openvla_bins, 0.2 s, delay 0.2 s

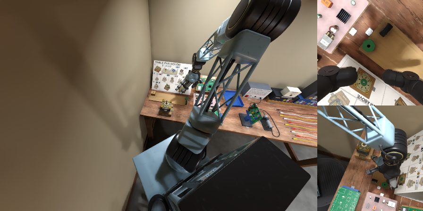R 286 -159 966, 0 61 79, -90 34 -27, 34, tips 0 -30 158, 30 125 157, 0 27 160, -30 125 157. Base. Camera 835, 0 -60 -80

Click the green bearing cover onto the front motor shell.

128 148 154 128 128 128 57 128 128 128 128 128 128 128 128 128 128 128 128 128 128 128
